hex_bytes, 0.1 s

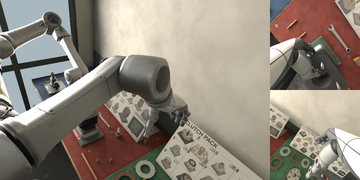R 119 384 379, 0 100 0, 81 0 59, 104, tips 9 -10 133, 25 112 135, 7 113 135, -11 113 131. L -219 781 823, 46 60 -66, 36 -80 -48, 49, tips 15 -26 133, 25 -91 135, 7 -91 135, -11 -94 131. Base. Camera 1757, 6 58 82, 99 -11 0

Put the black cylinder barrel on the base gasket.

8008008008008008000008008008008008008008008008008008008008037E680D800800800AC3800800800800800800800800800800800800800800800
